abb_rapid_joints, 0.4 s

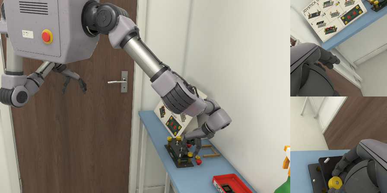R joints -11 50 76 91 -77 -104, 282 -507 865, -1 0 -100, 14 99 0, 21, tips 15 28 124, 22 63 126, 5 64 125, -11 40 66, -27 37 59. L joints -17 -2 139 25 -94 -39, 320 190 1019, 0 0 -100, -70 72 0, 96, tips 15 12 123, 26 -105 124, 5 -106 125, -16 -106 122, -40 -102 103. Torso joints 615. Base. Camera -721 -684 1484, 87 37 -34, 41 -91 6
T_ROB_R: MoveAbsJ [-10.6,50.3,76.1,91.4,-76.8,-103.9], vmax, fine, tool0;
T_ROB_R: g_MoveTo 20.5;
T_ROB_R: Set_thumb [14.7,28.2,124.2];
T_ROB_R: Set_index [21.9,63.3,125.9];
T_ROB_R: Set_middle [5.0,64.1,125.4];
T_ROB_R: Set_ring [-11.3,40.3,66.4];
T_ROB_R: Set_little [-27.0,37.4,59.1];
T_ROB_L: MoveAbsJ [-17.3,-1.6,139.2,24.7,-94.2,-38.6], vmax, fine, tool0;
T_ROB_L: g_MoveTo 96.0;
T_ROB_L: Set_thumb [15.0,12.0,123.1];
T_ROB_L: Set_index [25.9,-105.4,124.4];
T_ROB_L: Set_middle [5.0,-106.2,125.3];
T_ROB_L: Set_ring [-16.1,-106.4,121.7];
T_ROB_L: Set_little [-39.7,-102.0,103.2];
Set_torso [614.7];
Set_base [0.0,0.0,0.0];

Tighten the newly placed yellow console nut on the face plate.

T_ROB_R: MoveAbsJ [-18.2,53.9,81.1,97.0,-62.7,-92.4], vmax, fine, tool0;
T_ROB_R: g_MoveTo 2.6;
T_ROB_R: Set_thumb [16.7,44.2,119.3];
T_ROB_R: Set_index [20.8,54.0,122.7];
T_ROB_R: Set_middle [5.0,57.1,122.3];
T_ROB_R: Set_ring [-11.3,40.3,63.4];
T_ROB_R: Set_little [-27.0,37.9,56.6];
T_ROB_L: MoveAbsJ [-17.4,-1.7,139.2,24.7,-94.3,-38.7], vmax, fine, tool0;
Set_base [0.0,-0.1,0.0];
